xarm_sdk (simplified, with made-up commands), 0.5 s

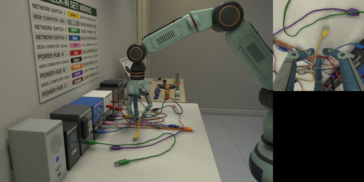R 512 49 85, -1 0 -100, 99 -10 -1, 26, tips 0 -21 147, 18 11 146, -18 11 147. Base. Camera 354 903 381, 18 -96 -22, -98 -19 -1
arm.set_servo_cartesian([512.2, 49.3, 84.8, -179.4, -0.1, 84.2])
arm.set_gripper_position(158)
arm.move_thumb(0.0, -21.1, 146.7)
arm.move_index(18.2, 11.0, 146.3)
arm.move_middle(-18.3, 10.6, 146.6)
base.move(0.0, 0.0, 0.0)

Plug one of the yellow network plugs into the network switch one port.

arm.set_servo_cartesian([508.6, 16.9, 102.2, -182.1, -0.3, 86.0])
arm.set_gripper_position(202)
arm.move_thumb(0.0, -25.1, 146.7)
arm.move_index(21.2, 13.0, 146.3)
arm.move_middle(-21.3, 12.6, 146.6)
